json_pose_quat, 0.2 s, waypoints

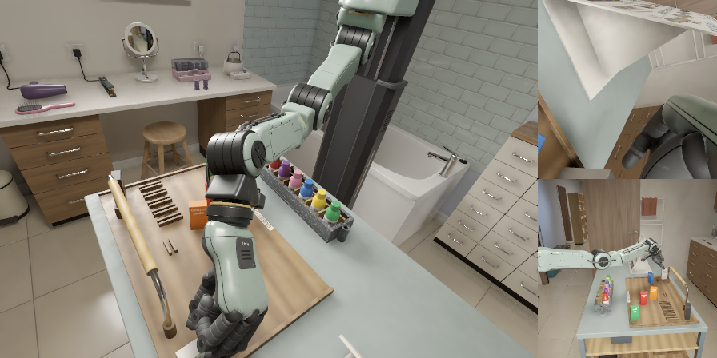R 888 397 110, 58 -4 -81, 6 100 -1, 18, tips 20 30 149, 20 83 150, 8 52 89, -14 48 80. Base. Camera 966 550 527, -57 -55 -61, -75 65 12
{"arm": {"position": [0.888, 0.397, 0.110], "rotation": [0.308, 0.028, 0.951, -0.012], "gripper": 0.018, "thumb": [0.020, 0.030, 0.149], "index": [0.020, 0.083, 0.150], "middle": [0.008, 0.052, 0.089], "ring": [-0.014, 0.048, 0.080]}, "base": [0.000, 0.000, 0.000]}

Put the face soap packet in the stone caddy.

{"arm": {"position": [0.889, 0.397, 0.087], "gripper": 0.019, "index": [0.020, 0.082, 0.150], "middle": [0.008, 0.052, 0.090], "ring": [-0.014, 0.048, 0.079]}}
